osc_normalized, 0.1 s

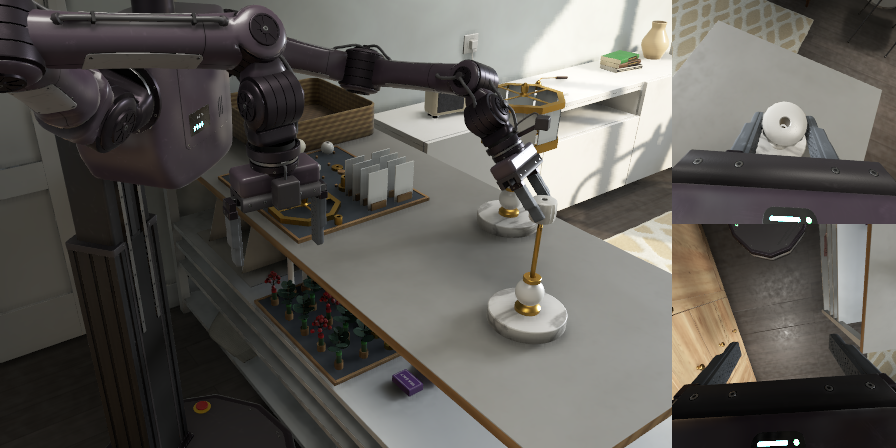R 383 -279 1120, 0 0 -100, 69 72 0, 110. L 731 181 1002, 61 -20 -77, -31 -95 0, 50. Base. Camera 710 -1023 1594, -27 83 -48, 95 31 -1

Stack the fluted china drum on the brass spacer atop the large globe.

[0.000, 0.000, 0.000, 0.000, 0.000, 0.000, -1.00, 0.003, 0.002, -0.010, 0.001, 0.001, 0.065, 0.25, 0.000, 0.000, 0.000]
